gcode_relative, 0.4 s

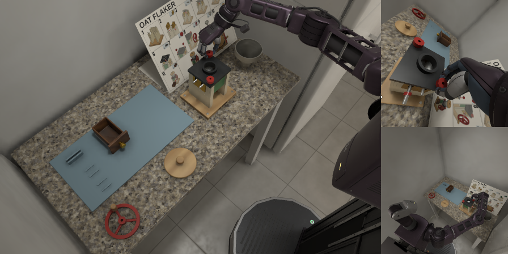R 615 -277 177, -1 -1 -100, 57 82 -1, 18, tips 14 22 104, 20 53 105, 5 53 105, -8 34 52, -18 33 47. Base. Camera 296 438 1001, 24 -44 -87, -87 -49 0

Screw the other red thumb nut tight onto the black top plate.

G91 G1 X-0.1 Y0.6 Z-0.8 A-0.1 B-0.3 C-39.8 S3.5
M100 (thumb) -0.4 1.2 -0.1
M100 (ring) 0.1 -0.1 -3.2
M100 (little) 0.0 0.3 -2.8
